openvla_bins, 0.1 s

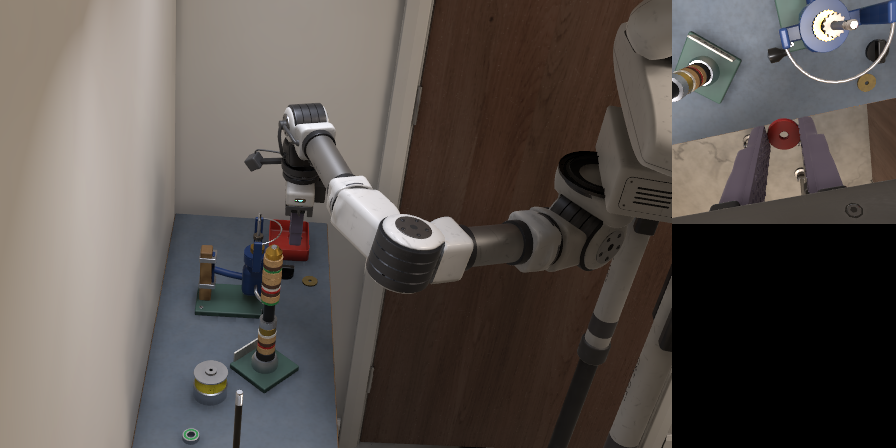R -73 16 1687, -10 82 56, -3 -57 82, 25. Camera 1189, 10 -82 -56

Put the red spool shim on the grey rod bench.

132 146 135 128 128 128 1
